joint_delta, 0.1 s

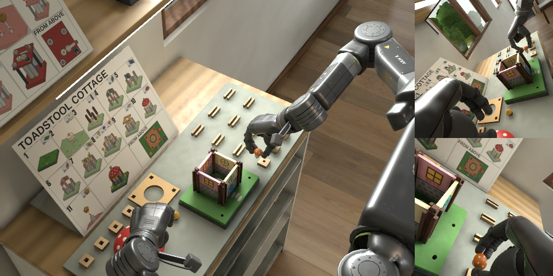R joints 81 47 -92 132 41 -86 94, 401 -131 934, 1 7 -100, 100 -9 0, 19, tips 15 29 124, 23 62 125, 6 63 125, -10 41 60, -21 40 55. L joints 81 78 -76 109 126 -50 -48, 429 254 1043, 13 -28 -95, -40 86 -31, 20, tips 15 -29 124, 24 -64 125, 6 -65 125, -10 -41 66, -21 -39 60. Torso joints 309. Base. Camera 41 686 2014, 35 -55 -76, -84 -54 0

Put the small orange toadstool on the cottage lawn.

R512418520417526490487485t500507498i499497499m500497499r500501499l500501499 L500500500500500500500501t500500500i500500500m500500500r500500500l500500499 B500500500
